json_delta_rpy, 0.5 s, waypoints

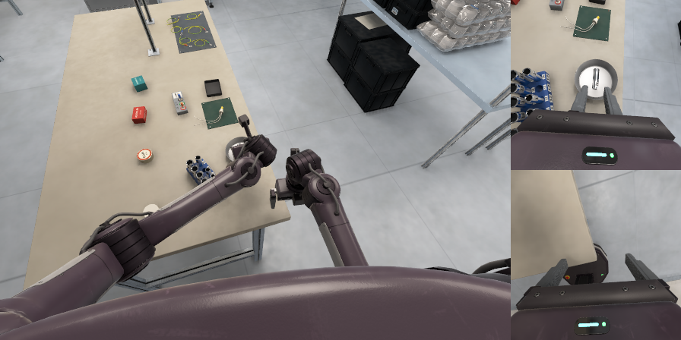R 412 -162 59, 0 0 -100, 0 -100 0, 110. L 603 -39 103, 63 13 -77, 21 -98 0, 29. Camera 123 -10 746, 52 -7 -85, -13 -99 0

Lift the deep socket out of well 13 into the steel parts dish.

{"right": {"position": {"x": 0.4, "y": -0.3, "z": -0.2}, "rotation": {"roll": -0.1, "pitch": -0.1, "yaw": 0.0}}, "left": {"position": {"x": -0.9, "y": -0.6, "z": 3.2}, "rotation": {"roll": 0.1, "pitch": 0.0, "yaw": 0.1}}}
